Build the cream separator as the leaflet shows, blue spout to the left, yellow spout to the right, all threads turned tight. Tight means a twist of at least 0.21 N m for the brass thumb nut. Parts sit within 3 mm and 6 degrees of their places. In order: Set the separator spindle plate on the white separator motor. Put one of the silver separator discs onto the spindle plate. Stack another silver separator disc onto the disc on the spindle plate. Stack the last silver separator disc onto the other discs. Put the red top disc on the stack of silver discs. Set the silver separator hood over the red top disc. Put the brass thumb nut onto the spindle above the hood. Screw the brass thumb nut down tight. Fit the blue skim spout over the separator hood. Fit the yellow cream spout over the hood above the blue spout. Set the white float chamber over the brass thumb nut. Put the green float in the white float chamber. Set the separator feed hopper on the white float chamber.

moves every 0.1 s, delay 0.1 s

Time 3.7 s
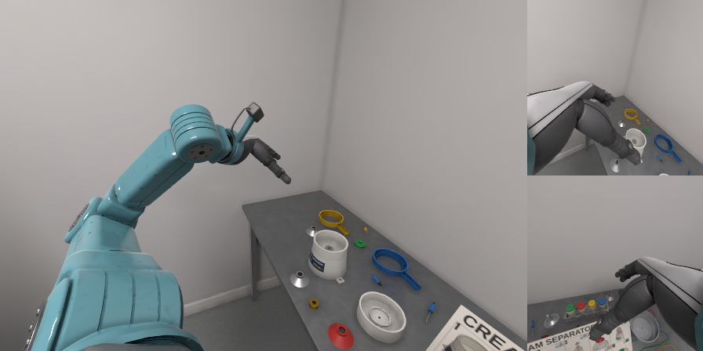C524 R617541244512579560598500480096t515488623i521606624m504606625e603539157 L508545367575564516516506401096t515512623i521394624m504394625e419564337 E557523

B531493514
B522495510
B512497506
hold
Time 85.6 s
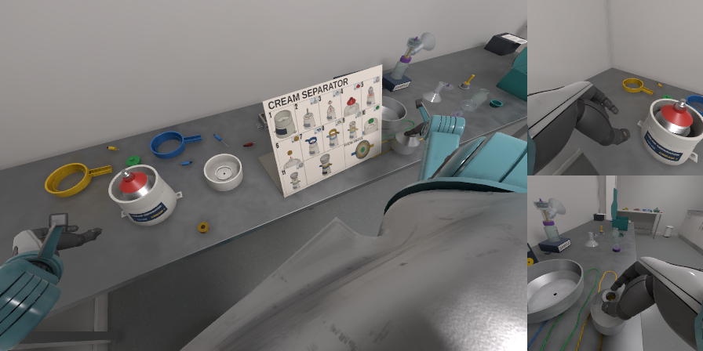C554 R629627395485580559597500525014t515526624i516567625m507544566e582602294 L407606292506579561599500490022t515479624i515427626m506457574e389577200 E461554

R479456495500487500500e516493490
R473454494500484500500i502484495m500501498e518492490
R471454494500483500500e517491493
R469455493500483500500
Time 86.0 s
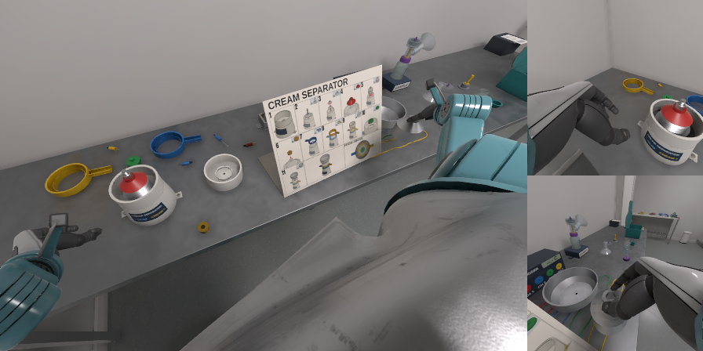C554 R619609392475580555591500542014t515526624i516567625m507544564e587600291 L407606292506579561599500490022t515479624i515427626m506457574e389577200 E461554

R467456493500483501500
R465458492500483501500
R463461491500482501500
R462463490500482500500
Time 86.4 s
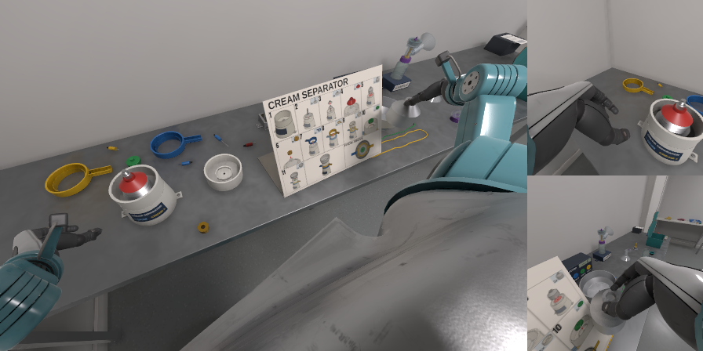C554 R605590388462580547578500563014t515526624i516567625m507545563e593596291 L407606292506579561599500490022t515479624i515427626m506457574e389577200 E461554

R460465489500483500500
R457468489499483501500
R455470489500483501500
R454474488500483501500e506489511
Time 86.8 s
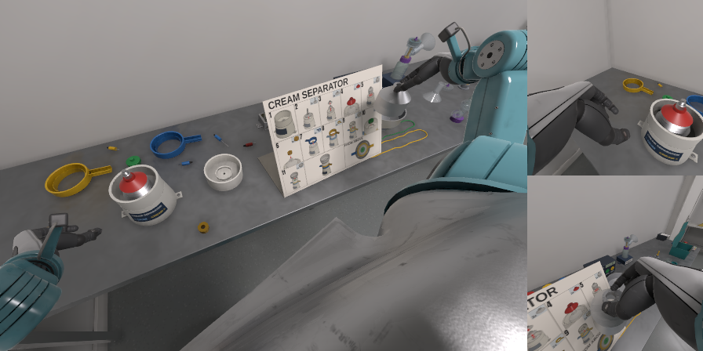C554 R587576383451580536559500581014t515526624i516567625m507545563e596591295 L407606292506579561599500490022t515479624i515427626m506457574e389577200 E461554

R453477487500483501500
R452479486500483500500
R451481486500483500500
R450484486499482501500t503516495
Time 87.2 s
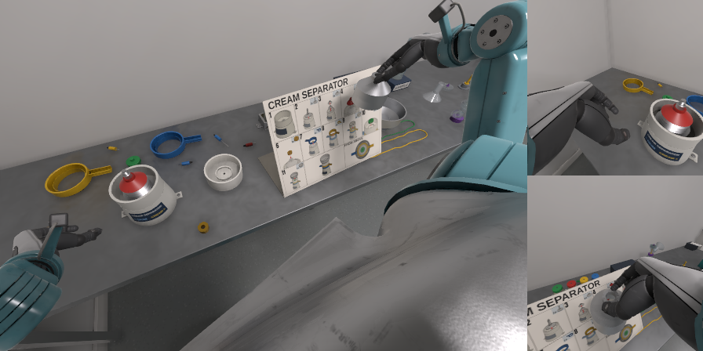C554 R566566376444580523538500593014t515526624i516567625m507545563e598587300 L407606292506579561599500490022t515479624i515427626m506457574e389577200 E461554

R450486486499483501500
R449488485500483501500
R448490485500483501500
R448492485500483501500
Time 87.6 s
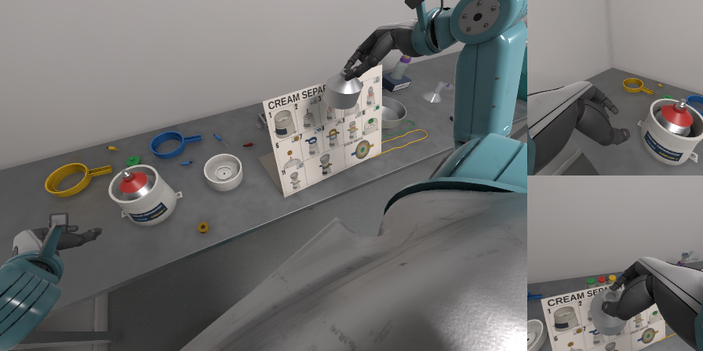C554 R544561369440580508513500599014t516527624i516567625m507545563e598583308 L407606292506579561599500490022t515479624i515427626m506457574e389577200 E461554

R448493486500483501500
R448494486500483501500
R447496486500483501500
R446498486500483501500e500471521
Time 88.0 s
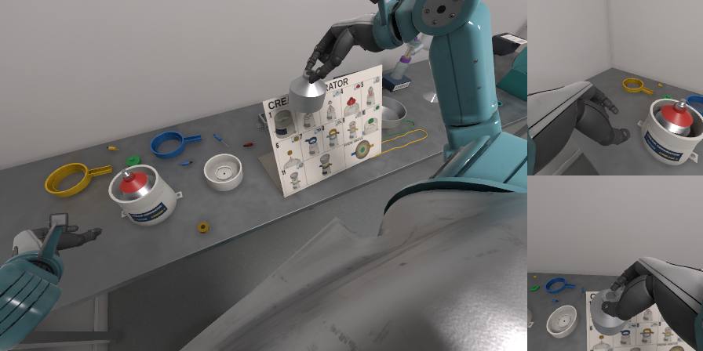C554 R522558362440580492488501599014t516527624i516567625m507545563e597575316 L407606292506579561599500490022t515479624i515427626m506457574e389577200 E461554

R448499486500484501500
R457500489500487501500
R465500492500490501500
R469500493500491501500e499465513
